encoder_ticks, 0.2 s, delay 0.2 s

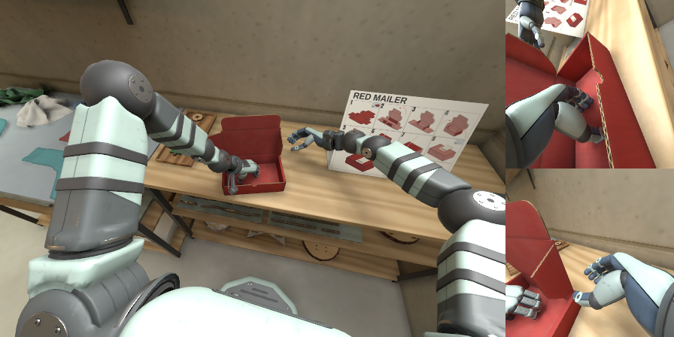R joints 88 28 76 66 14 -27 -32, 622 -2 906, -28 77 -57, 94 34 0, 34, tips 13 16 104, 18 63 105, 4 63 105, -10 63 102. L joints 123 14 10 110 -11 14 -58, 507 135 795, 9 7 -99, -70 71 -1, 51, tips 13 -8 105, 18 -71 105, 3 -71 105, -11 -71 102. Torso joints 667. Base. Head 14 53. Camera 123 17 1392, 58 15 -80, 25 -97 0
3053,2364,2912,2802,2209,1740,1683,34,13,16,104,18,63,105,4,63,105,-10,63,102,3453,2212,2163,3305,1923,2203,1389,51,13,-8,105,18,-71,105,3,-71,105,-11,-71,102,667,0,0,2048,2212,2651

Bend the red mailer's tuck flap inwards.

3126,2454,2942,2990,2238,1889,1623,34,13,16,104,17,63,106,3,63,105,-10,63,102,3431,2209,2161,3294,1924,2205,1385,35,17,-16,104,18,-62,104,3,-71,105,-11,-71,102,668,0,0,2048,2213,2652
